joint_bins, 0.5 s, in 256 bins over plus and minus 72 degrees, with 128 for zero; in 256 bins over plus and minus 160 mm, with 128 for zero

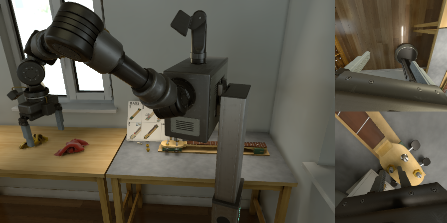R joints 47 67 -92 110 -53 -28 135, 312 -431 878, 0 0 -100, 20 98 0, 34. L joints -17 133 18 111 -69 35 132, 418 476 1332, 0 0 -100, 0 -100 0, 110. Torso joints 926. Base. Camera -229 969 1692, 37 -85 -38, -92 -39 -2

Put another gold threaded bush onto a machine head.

143 120 126 124 115 135 84 78 128 128 128 128 128 128 128 255 128 128 128 128
